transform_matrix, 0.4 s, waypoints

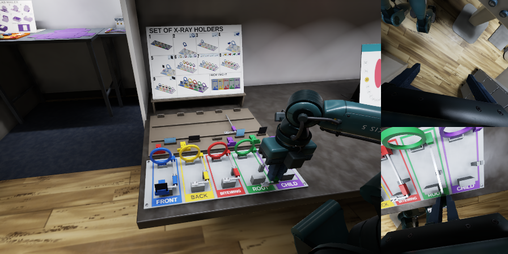R 271 -394 64, 0 0 -100, -35 -94 0, 11. L 285 379 242, 0 0 -100, 0 100 0, 110. Base. Head -29 37. Camera 105 -42 464, 70 -39 -60, -48 -87 0
right matrix: 0.936 -0.351 0.002 0.271 -0.351 -0.936 -0.004 -0.394 0.003 0.003 -1.000 0.064; gripper: 0.011
left matrix: -1.000 -0.002 0.001 0.285 -0.002 1.000 0.000 0.379 -0.001 0.000 -1.000 0.242; gripper: 0.110
base: 0.000 0.000 0.000
head: -0.506 0.647

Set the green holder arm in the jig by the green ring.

right matrix: 0.936 -0.351 0.007 0.272 -0.351 -0.936 0.023 -0.395 -0.002 -0.024 -1.000 0.061; gripper: 0.000
left matrix: -1.000 -0.002 0.001 0.285 -0.002 1.000 -0.001 0.379 -0.001 -0.001 -1.000 0.242
head: -0.504 0.647
